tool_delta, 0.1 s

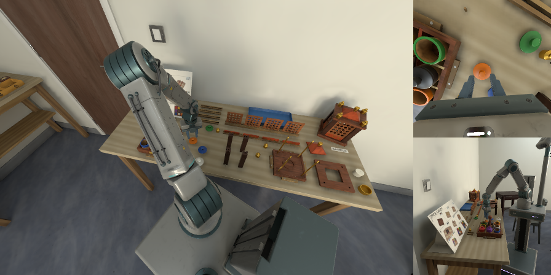R -82 684 549, 0 100 0, 96 0 29, 36. Base. Head -55 52. Camera 743, 0 79 62, 100 0 0

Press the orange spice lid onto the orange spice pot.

R500500500500500500500 B500500500
